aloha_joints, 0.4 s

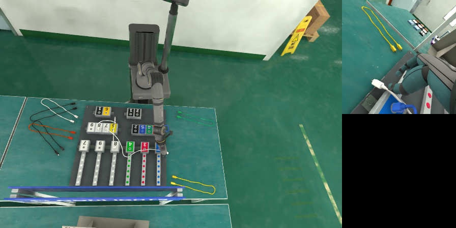R joints -10 48 -5 88 -134 -10 147, 617 92 58, -2 16 -99, 100 2 -2, 12, tips 12 22 105, 13 57 105, 5 36 62. Torso joints 584. Base. Camera 973 -115 1366, -44 20 -88, 14 98 15
[-0.170, 0.840, -0.088, 1.534, -2.347, -0.172, 2.566, 0.15, 0.012, 0.022, 0.105, 0.013, 0.057, 0.105, 0.005, 0.036, 0.062, 0.584, 0.000, 0.000, 0.000]

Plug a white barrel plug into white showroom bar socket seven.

[-0.595, 0.956, -0.500, 1.571, -2.178, -0.134, 2.786, 0.15, 0.013, 0.022, 0.105, 0.013, 0.056, 0.105, 0.005, 0.036, 0.062, 0.584, 0.000, 0.000, 0.000]
